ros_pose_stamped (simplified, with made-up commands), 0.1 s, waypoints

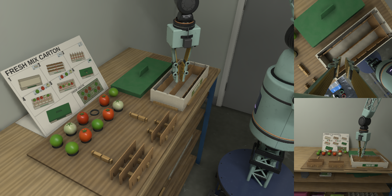R 497 257 131, 0 -2 -100, -72 -69 1, 18. Base. Camera 161 1184 695, 39 -72 -58, -88 -48 1
pose: {position: {x: 0.4966, y: 0.2573, z: 0.1310}, orientation: {x: 0.919, y: -0.394, z: 0.006, w: 0.009}}
gripper: {position: 0.0181}
base: {forward: 0.0000, left: 0.0000, turn_left: 0.000}

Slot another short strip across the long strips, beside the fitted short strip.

pose: {position: {x: 0.4820, y: 0.3483, z: 0.1302}, orientation: {x: 0.849, y: -0.528, z: -0.001, w: -0.002}}
base: {forward: 0.0005, left: 0.0000, turn_left: 0.000}
